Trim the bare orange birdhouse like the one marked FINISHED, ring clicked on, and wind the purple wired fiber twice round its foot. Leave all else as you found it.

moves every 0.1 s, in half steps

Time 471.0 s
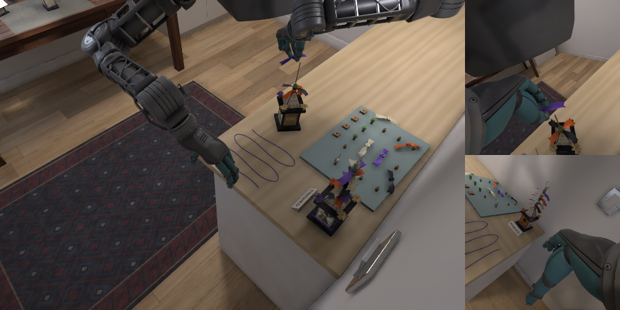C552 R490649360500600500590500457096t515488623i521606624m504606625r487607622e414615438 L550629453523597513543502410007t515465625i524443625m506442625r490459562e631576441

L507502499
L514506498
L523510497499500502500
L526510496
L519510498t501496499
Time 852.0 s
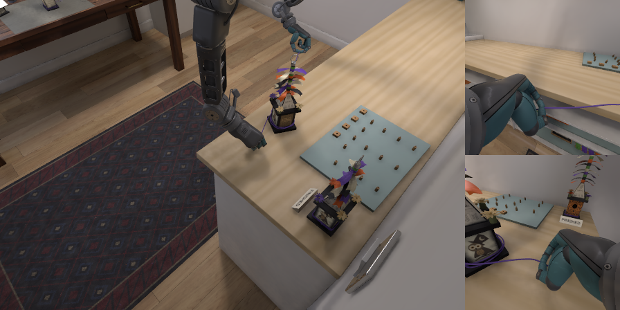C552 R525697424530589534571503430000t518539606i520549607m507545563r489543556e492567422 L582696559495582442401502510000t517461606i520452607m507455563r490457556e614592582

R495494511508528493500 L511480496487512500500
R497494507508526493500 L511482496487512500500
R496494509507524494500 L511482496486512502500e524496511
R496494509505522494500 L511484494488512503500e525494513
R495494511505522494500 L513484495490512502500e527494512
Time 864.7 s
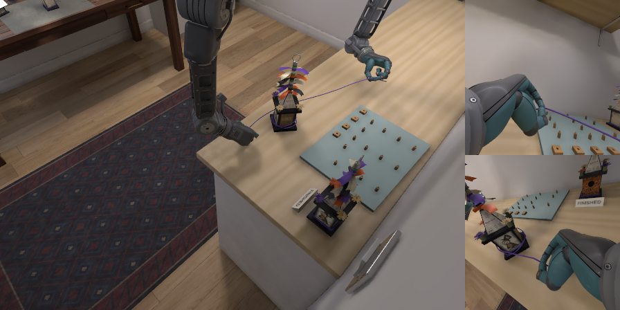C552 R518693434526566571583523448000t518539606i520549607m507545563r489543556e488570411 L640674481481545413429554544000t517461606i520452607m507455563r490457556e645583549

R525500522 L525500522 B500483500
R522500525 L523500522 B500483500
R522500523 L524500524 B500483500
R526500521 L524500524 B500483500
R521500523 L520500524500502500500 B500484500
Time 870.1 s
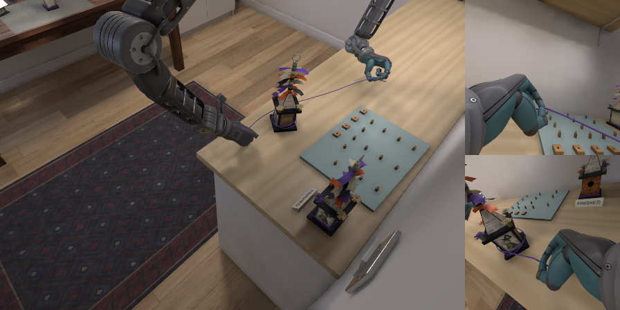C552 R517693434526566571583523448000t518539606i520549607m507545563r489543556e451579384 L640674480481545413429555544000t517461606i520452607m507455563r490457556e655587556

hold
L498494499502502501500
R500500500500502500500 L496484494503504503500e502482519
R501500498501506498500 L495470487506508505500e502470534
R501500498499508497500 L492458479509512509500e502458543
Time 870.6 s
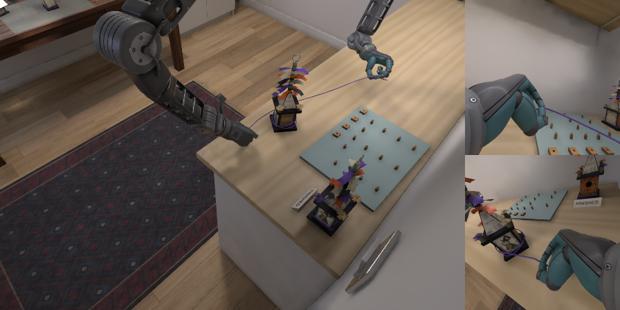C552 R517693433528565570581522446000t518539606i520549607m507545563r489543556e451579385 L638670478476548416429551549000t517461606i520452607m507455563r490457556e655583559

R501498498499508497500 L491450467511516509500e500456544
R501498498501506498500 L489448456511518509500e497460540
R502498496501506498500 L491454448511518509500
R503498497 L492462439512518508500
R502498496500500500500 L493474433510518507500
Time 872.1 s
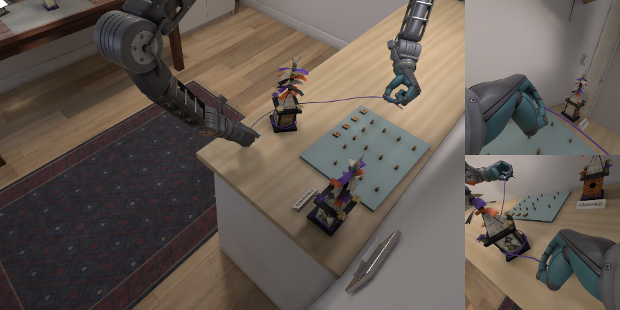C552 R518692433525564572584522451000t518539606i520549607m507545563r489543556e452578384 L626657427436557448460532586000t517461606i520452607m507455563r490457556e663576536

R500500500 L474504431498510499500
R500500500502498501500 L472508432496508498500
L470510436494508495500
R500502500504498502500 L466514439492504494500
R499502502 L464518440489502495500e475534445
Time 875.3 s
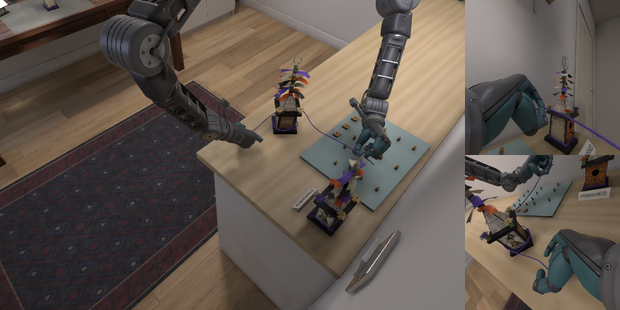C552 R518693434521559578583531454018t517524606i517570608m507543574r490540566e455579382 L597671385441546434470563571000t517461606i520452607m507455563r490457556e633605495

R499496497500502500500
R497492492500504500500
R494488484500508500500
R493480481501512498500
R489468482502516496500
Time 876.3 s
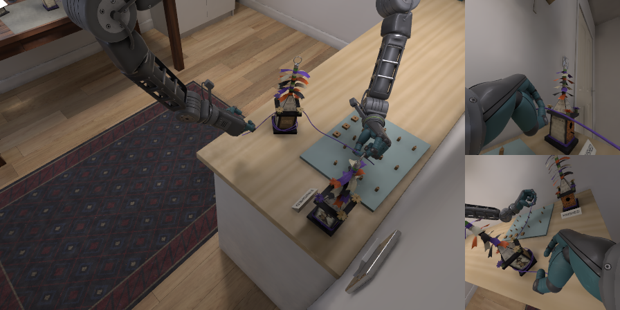C552 R513669429550548572570527434018t517524606i517570608m507543574r490540566e440561388 L597671385441546434470563572000t517461606i520452607m507455563r490457556e633605495

R482402511515530481500
R487424509512524483500
R490450507508516488500
R494472504505508494500
R499488502
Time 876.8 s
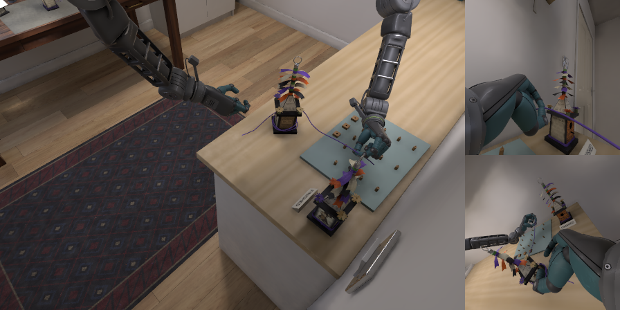C552 R510651431568535564559525423018t517524606i517570608m507543574r490540566e435550392 L597671385441546434470563571000t517461606i520452607m507455563r490457556e633605495

hold
hold
hold
Rt500499502i500502502m499501502
Rt500489510i499516506m499505512r500500506
Rt501471515i500538507m498525534r499509529
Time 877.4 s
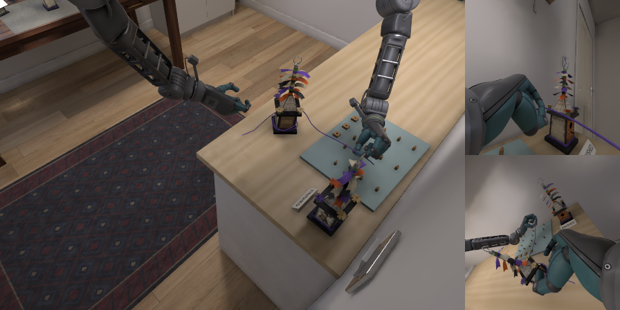C552 R511650431568534564559526424029t517518612i516579612m506545581r490540569e435550392 L597671385441546434470563571000t517461606i520452607m507455563r490457556e633605495

Rt499453506i503549500m498564538r497547548
Rt496452492i505543493m499579522r498575537
Rt495467486m500560502r499576512
Rt499485489m500528494
Rt501495495i501503498m500511495r500518493
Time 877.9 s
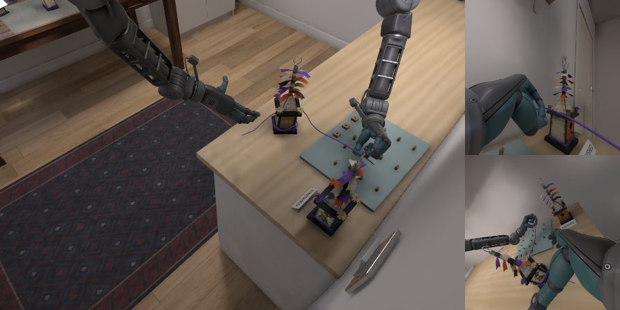C552 R511650431568534564559526424096t514465607i521629608m504625611r488622609e435550392 L597671385441546434470563571000t517461606i520452607m507455563r490457556e633605495

Rt502498498r500511494
R503504503498502499500t501507507i500495505m500497504r500500502
R507510508496506498500t500510508i500489509m500496504r500499503
R516522518493512497500t500509507i500494505m500495504
R526536529486518496500t500503501i500494504m500494504r500496504
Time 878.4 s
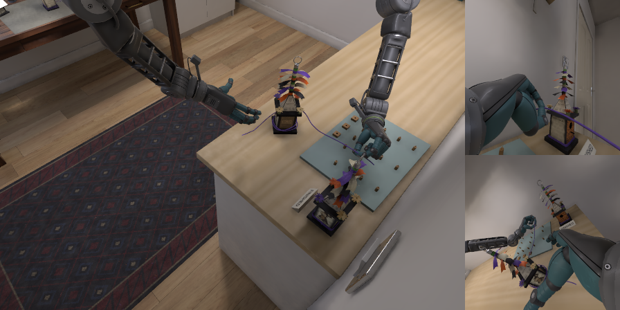C552 R513654433573536559555521419096t515473614i521622614m504625613r488625610e437555391 L597671385441546434470563571000t517461606i520452607m507455563r490457556e633605495

R535550540483524494500m500495504r500495504
R540560547478528495500t500499499r500496503e554638492
R544566553476532496500
R546566554476532496500t500501501
R546562548478528495500t500501501
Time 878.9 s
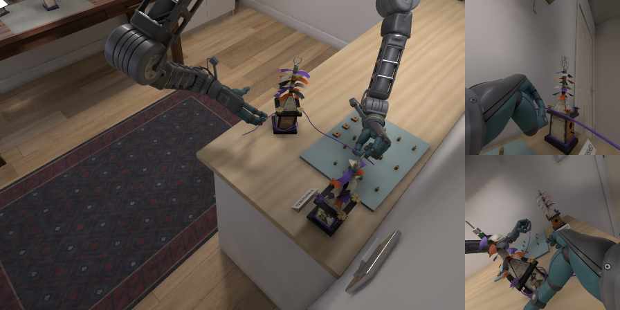C552 R525670445587540529532501405096t515473614i521619615m504620617r488620613e451591391 L597671385441546434470563572000t517461606i520452607m507455563r490457556e634605495

R544554538485522495500t500499500i500498501m500498501
R541546525490516498500t500510505i500491504m500495501
R541538512494508499500t500502501i500499500m500499500
R540532505t500512505i500495502m500497501
R537528501t500496498i500505498m500503499
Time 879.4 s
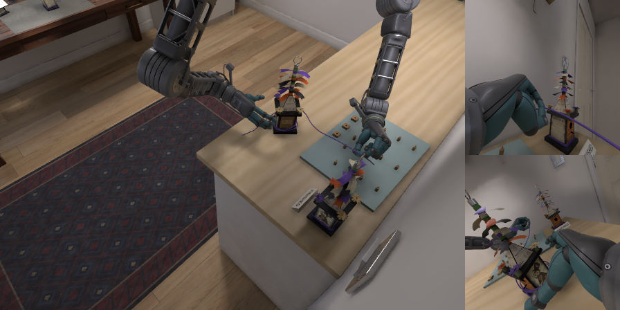C552 R536681449590540518522493403096t515480618i521615618m504617618r488620613e460609402 L597671385441546434470563572000t517461606i520452607m507455563r490457556e633605495

R535528501500500500500
R535526501
R531524499
R527520499
R522518501
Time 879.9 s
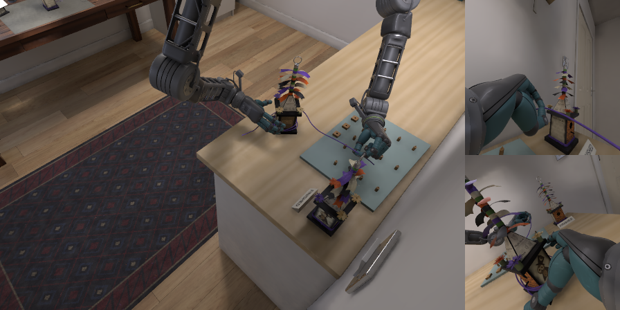C552 R544688449590540518522493403096t515474615i521619616m504619617r488620613e466614405 L597671385441546434470563571000t517461606i520452607m507455563r490457556e633605495

R520516500
R517514501
R515512500
R513508501
R509506500
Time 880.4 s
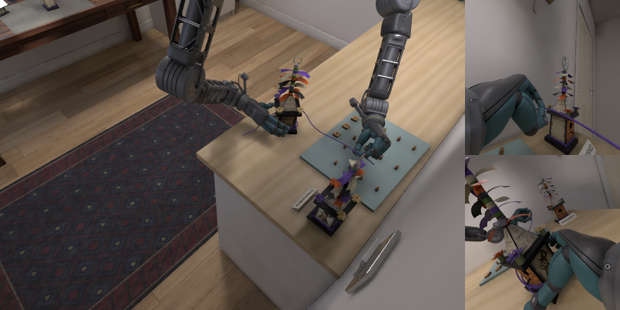C552 R548691450590540518522493403096t515474615i521619616m504619617r488620613e469617407 L597671385441546434470563572000t517461606i520452607m507455563r490457556e633605495

hold
hold
R500500500
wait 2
Rt500508505i500489507m500489507r500488508
R500498500t500512507
Ri500487507m500488507r500487507
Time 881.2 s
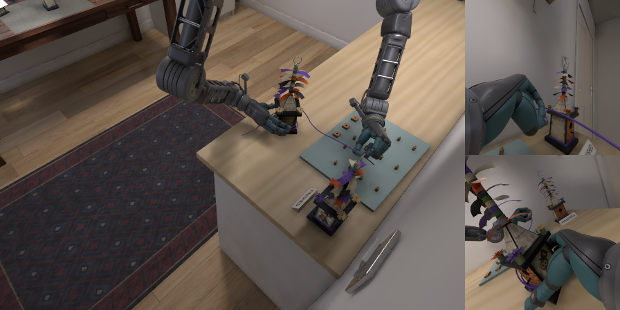C552 R548691449590540518522493403096t515482620i521610622m504610623r488610620e469617407 L597671385441546434470563571000t517461606i520452607m507455563r490457556e633605495

Ri500487504m500488503r500487502
Rt500506503i500494503m500490502r500494501
Ri500499501m500496501r500495500
Ri500498500m500497500r500498500
Rt500502501
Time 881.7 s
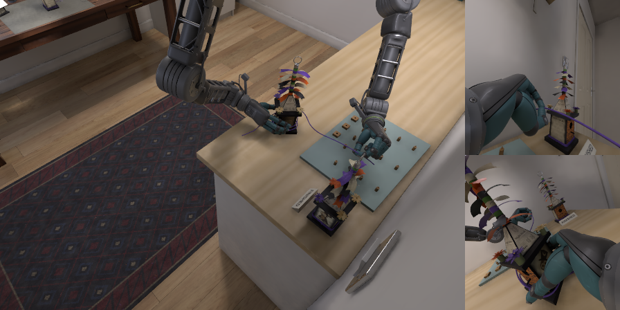C552 R548691449590540517522493403096t515490624i521601625m504601625r488600622e469617407 L597671385441546434470563571000t517461606i520452607m507455563r490457556e633605495

Rt500503501i500497500
Rt500507501i500499500r500495500
Rt500515503i500494502m500497501
Rt500504501i500496501m500498500r500495500
Rt500499499i500501500m499500500r500503500
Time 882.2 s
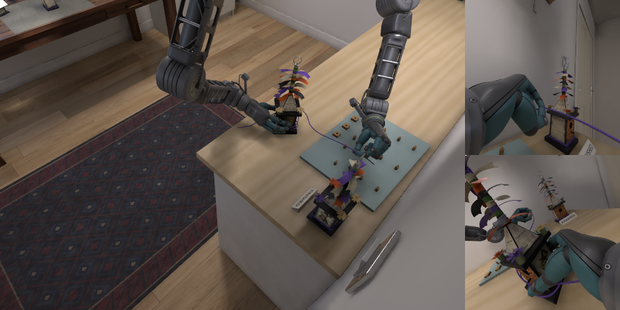C552 R548691449590540518522493403084t515498626i521595626m504598625r488597621e469617407 L597671385441546434470563572000t517461606i520452607m507455563r490457556e633605495

Rt500495498m500501500
Rr500504500
Rt500498499
Rr500500501
Rt500500501r500499500
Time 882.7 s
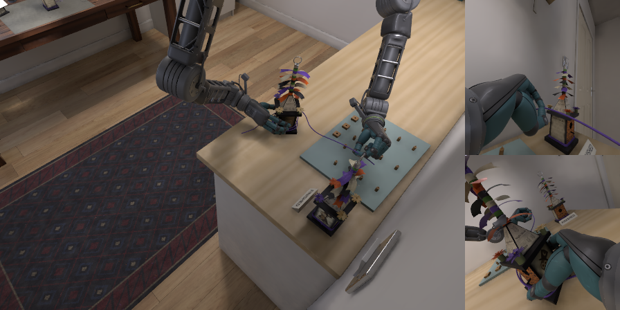C552 R548691449590540518522493403091t515493624i521599626m504599625r488601622e469617407 L597671385441546434470563571000t517461606i520452607m507455563r490457556e633605495

Rt500501501
hold
hold
Rt500505501i500498500m500498500r500494500
Rt500512502i500494501m500496500
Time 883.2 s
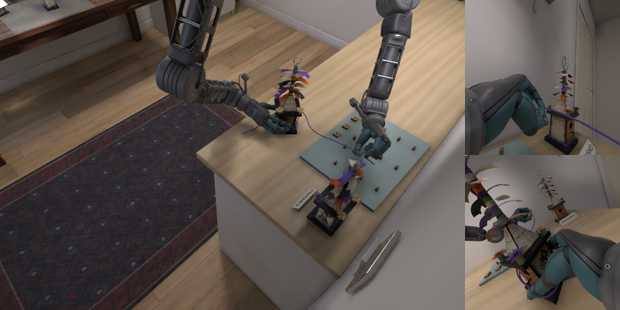C552 R548691449590540518522493403088t515495625i521597626m504598625r488597621e469617407 L597671385441546434470563572000t517461606i520452607m507455563r490457556e633605495

Rt500524502i500487502m500493500
R500502500499500502500t501539499i500479501m500489500r500497500
R500504500t502544494i500476499m500487499r500497500
Rt502538492i499476499m500489499r500496500
Rt502537491i499475498m500490499r500495500
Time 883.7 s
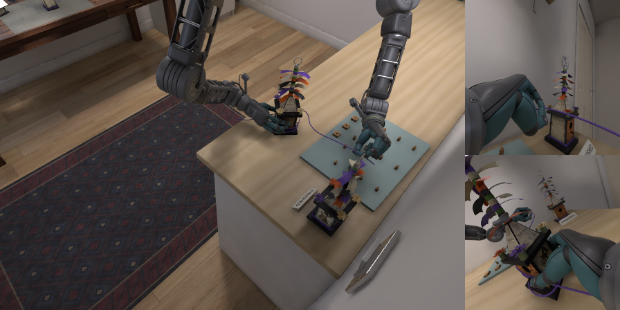C552 R548691449590541517522493403063t516513627i521592626m504590625r487594621e469617407 L597671385441546434470563572000t517461606i520452607m507455563r490457556e633605495

Ri499474498m500489499
Rt502536490r500495500
Rt502537490i499473498m500488499r500494501
Rt502538489i499472497m500487498r500493501
Rt502540488i499470496m500485498r500492500
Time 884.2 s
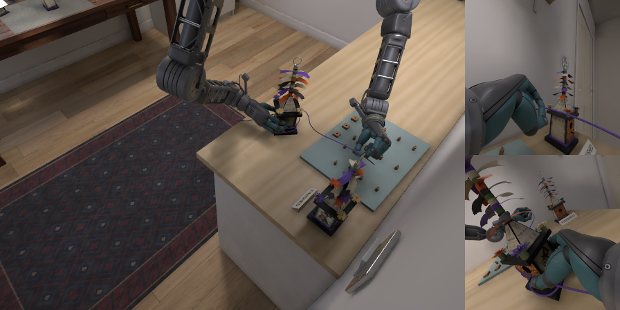C552 R548691449590541517522493403062t516513625i521590626m504589625r487590622e469617407 L597671385441546434470563571000t517461606i520452607m507455563r490457556e633605495

Rt503543486i499467495m500481498r500489500
Rt503544486m500481498r500489500
Rt503545485i499467494m500482497r501493500
Rt503546485i499467494m500481497r501493499
Rt503547485
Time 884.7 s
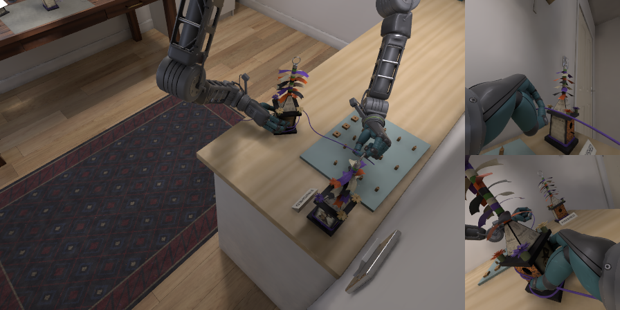C552 R548691449590541517522493403061t516510625i522587626m504585625r487584621e469617407 L597671385441546434470563571000t517461606i520452607m507455563r490457556e633605495

Ri499467494m500481497r501493499
Rt503549485
Rt503549484m500481497
hold
L507500508
L517502516503500499500
Ri499467494 L537502534507500499500
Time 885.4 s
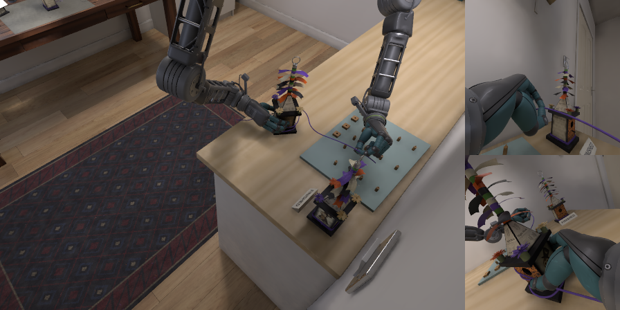C552 R548691449590541517522493403061t516510625i522586626m504585625r487584621e469617407 L599671387441547435470562572000t517461606i520452607m507455563r490457556e635604497

Rr500493500 L554504551509500500500
L566506572513498500500e557468552
L569506584516498499500
L569506595514500498500
Rr501493499 L562510601513500500500
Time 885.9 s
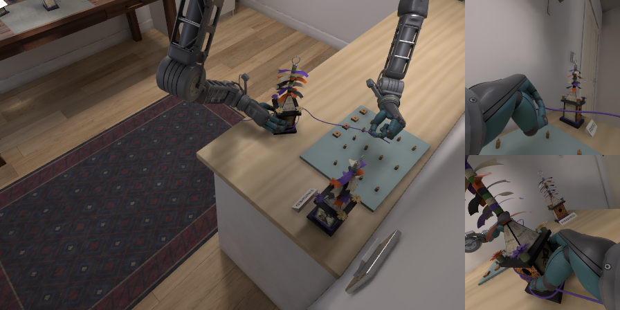C552 R548691449590541517522493403061t516509625i522586626m504584625r487583622e469617407 L616673409442556440470553579000t517461606i520452607m507455563r490457556e650596512

L551512605515500500500
L544510606515498500500
L534514610515500500500
Ri498468493 L526518613514500502500e522466567
L515520612514500502500e514472566
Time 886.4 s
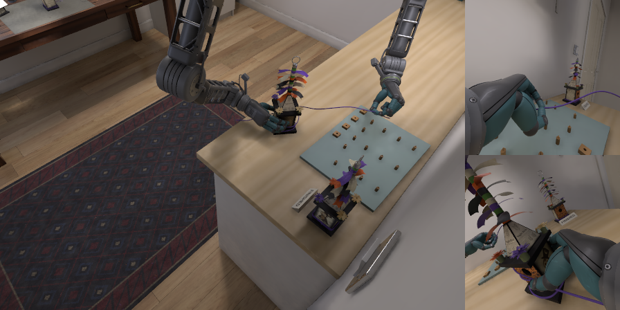C552 R548691449590541517522493403061t516509625i521585626m504584625r487583622e469617407 L626676438443563448468542585000t517461606i520452607m507455563r490457556e658587532

L506522613514498502500e505482577
Rt504551484m500482497 L497528613516500503500e498486576
L489532611516500503500e493490569
L481536605516500503500e487498562
L471544601519498502500e488500551
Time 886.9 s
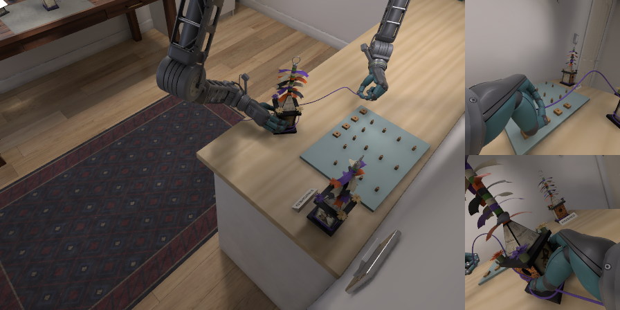C552 R548691449590541517522493403061t516509625i521585626m504584625r487582621e469617407 L623685468442569457466528590000t517461606i520452607m507455563r490457556e657584551

L469546587519498502500e489504534
L471546573518500504500
L477536551514500504500
L483526532508500501500
L493514515504500500500
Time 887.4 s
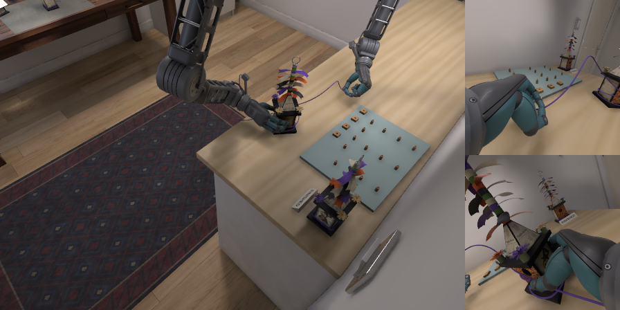C552 R548691449590541517522493403061t516509625i521585626m504584625r487582621e469617407 L617694484440572465465516592000t517461606i520452607m507455563r490457556e655585557

L498504505
hold
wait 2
Li501506496
Lt502494499i501504500m500500502
Lt501506511i498488513m499504515r500500501
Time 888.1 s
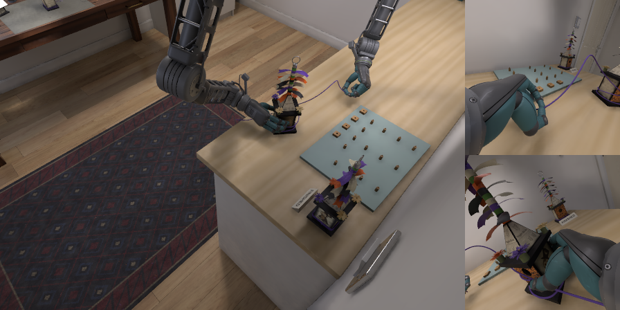C552 R548691449590541517522493403061t516509625i521585626m504583625r487582621e469617407 L617694484440573466465516593000t517461606i520452607m507455563r490457556e655585557

Lt499527519i499462520m498485548r500502504
Lt496545515i502451515m499453558r500503507
Lt498543507i504461505m500437545r500501507
Lt500527499i504479498m501449517r500501506
Lt501512498m501479502r500500504
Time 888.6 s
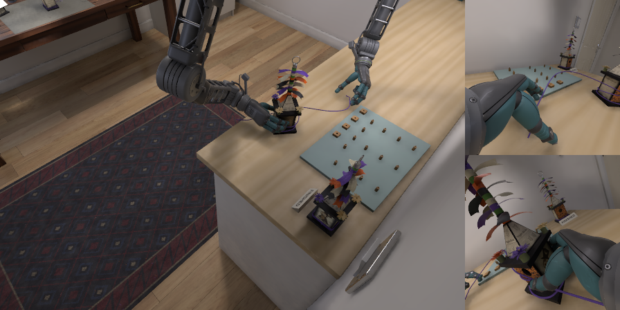C552 R548691449590541517522493403061t516509625i521585626m504583625r487582621e469617407 L617694484440573465465516592091t515508624i523401626m506402626r490459564e655585557

Li501494498m501492499
hold
hold
hold
hold
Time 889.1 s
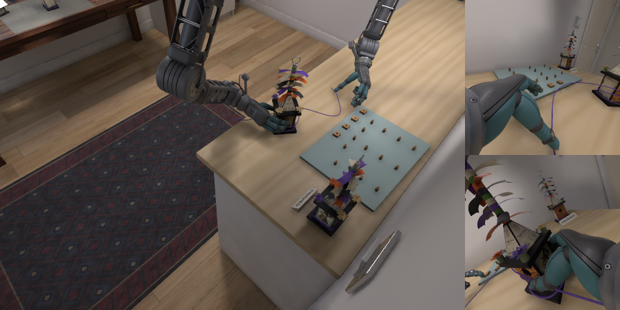C552 R548691449590541517522493403061t516509625i521585626m504583625r487582621e469617407 L617694484440573465465516592096t515512623i524395624m506394625r490460566e655585557

hold
hold
hold
hold
hold
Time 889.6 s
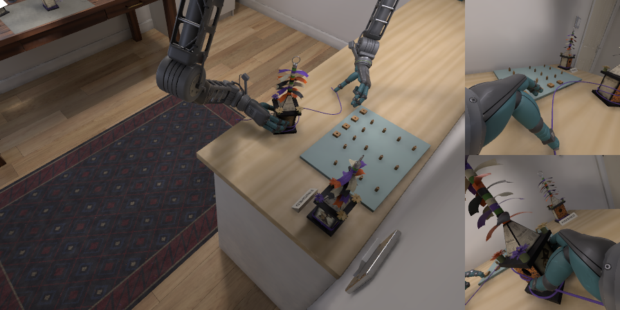C552 R548691449590541517522493403061t516509625i521585626m504583625r487582621e469617407 L617694484440573465465516592096t515512623i524395624m506394625r490460566e655585557

hold
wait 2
L500492500
L500478500
L498460499
L494446499501502503500
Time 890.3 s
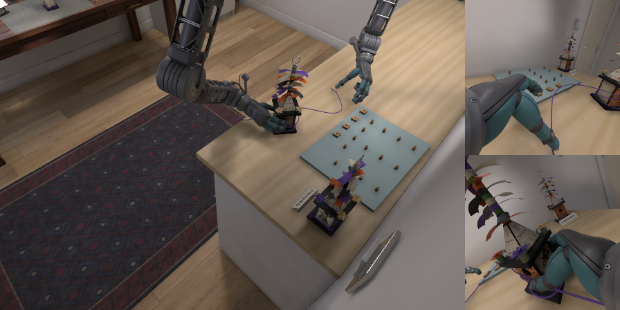C552 R548691449590541517522493403061t516509625i521585626m504583625r487582621e469617407 L616688483440573466465515593096t515512623i524395624m506394625r490460566e655582560

L479444493500506509500
L461454484501512516500
L440472473503518523500
L424488465505522528500
L414498461505526533500
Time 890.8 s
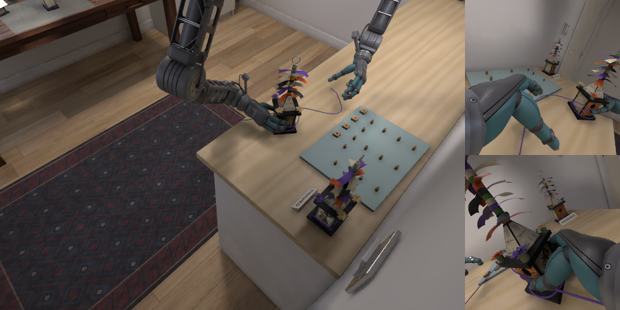C552 R548691449590541517522493403061t516509625i521585626m504583625r487582621e469617407 L601679477424560477477507597096t515512623i524395624m506394625r490460566e658579555

L413502460504526535500
L411502459504526535500
L412504462503526532500
L423510467503522528500
L435516475503516521500
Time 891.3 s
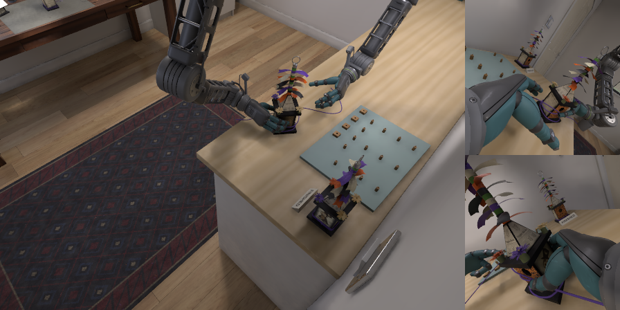C552 R548691449590541517522493403061t516509625i521585626m504583625r487582621e469617407 L579680468407535497497501600096t515512623i524395624m506394625r490460566e657589528

L453524483502510514500
L469530490501506507500
L480536495
L486538498
L487534499
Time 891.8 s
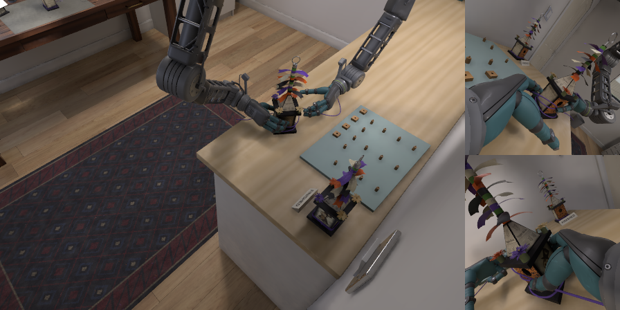C552 R548691449590541517522493403061t516509625i521585626m504583625r487582621e469617407 L571689466405531501501500600096t515512623i524395624m506394625r490460566e650599519

L490528498
L492522499
L496514500
hold
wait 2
L500502500
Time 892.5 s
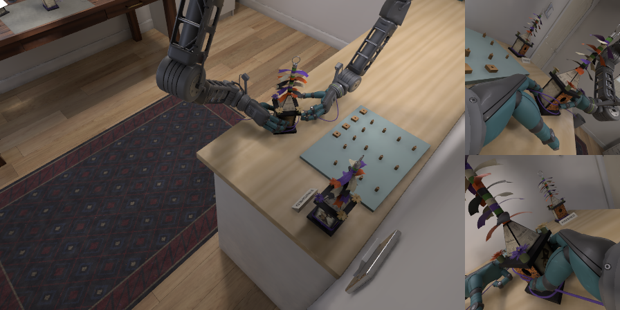C552 R548691449590541517522493403061t516509625i521585626m504583625r487582621e469617407 L570693466405531501501500600096t515512623i524395624m506394625r490460566e647603518

L497502501
L494502499
L489502499
L487504499
L485504500
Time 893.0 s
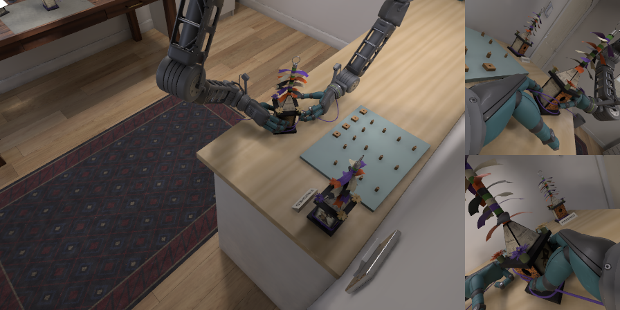C552 R548691449590541517522493403061t516509625i521585626m504583625r487582621e469617407 L568693466405531501501500600096t515512623i524395624m506394625r490460566e646604518

L485502500
L486500498
L486500498
L486500498
L486500498
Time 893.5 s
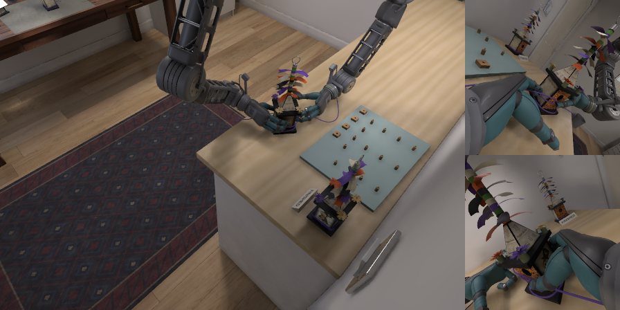C552 R548691449590541517522493403061t516509625i521585626m504583625r487582621e469617407 L564694465405531501501500600096t515512623i524395624m506394625r490460566e644605518

L487500499
L491500500
L496502500m500499501
Li500502501
L496500500m500500501
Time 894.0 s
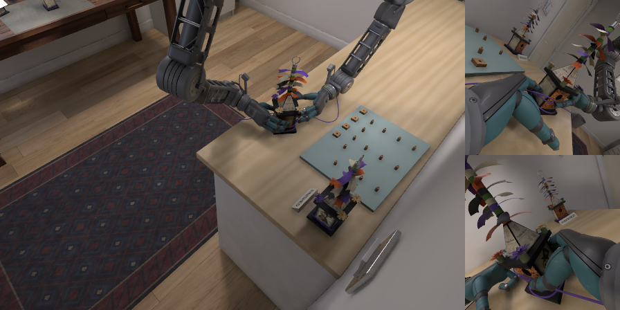C552 R548691449590541517522493403061t516509625i521585626m504583625r487582621e469617407 L563694465405531501501500600096t515512623i524394624m506393626r490460566e644606518

hold
Li501500500
Li500499500
L497500501
L499500502m500501499
L504498502
L513496501498502499500i501499499m501501499
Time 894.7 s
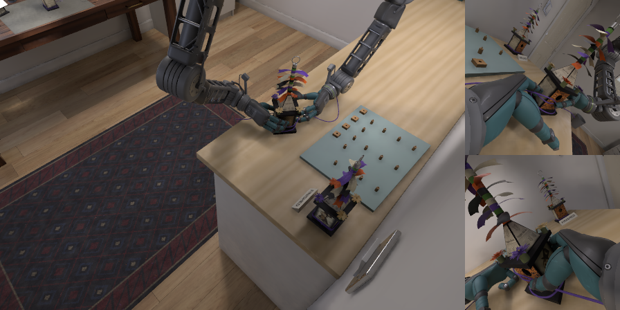C552 R548691449590541517522493403061t516509625i521585625m504583625r487582621e469617407 L563694465405531501501500600096t515512623i523395625m506394625r490460566e644605518

L519494502
L523492502500502500500m501500500
L522492499
L516494499i500496499
L510498502
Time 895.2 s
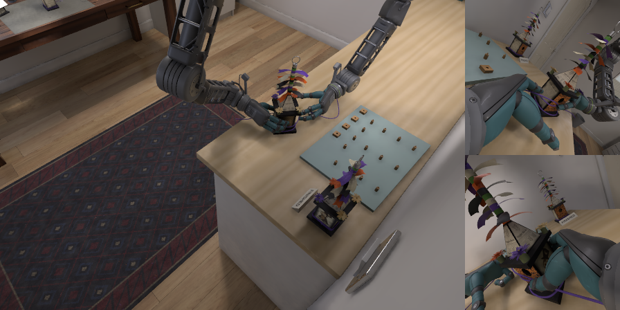C552 R548691449590541517522493403061t517509625i521585625m504583625r487582621e469617407 L568692465405531502502500600096t515512623i524396625m507394625r490460566e646603518

hold
L503500499
hold
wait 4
L498500499
L496500500
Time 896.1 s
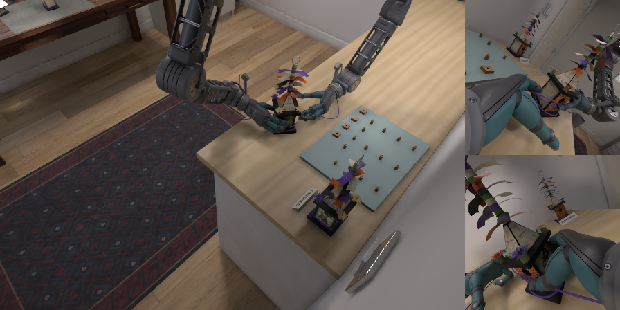C552 R548691449590541517522493403061t517509625i521585625m504583625r487582621e469617407 L568692465405531502502500600096t515512623i524394624m507394625r490460566e646602518

L491500500
L489500499499498502500
L487500499
L485500500
L485500500m500499501
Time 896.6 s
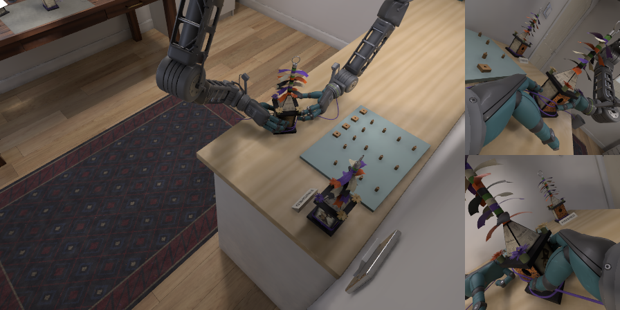C552 R548691449590541517522493403061t517509625i521585625m504583625r487582621e469617407 L566692465405531500501501600096t515512623i524394624m506394625r490460566e646604518

L485502500
L485502500
L487500500
L491500500m500501500
hold
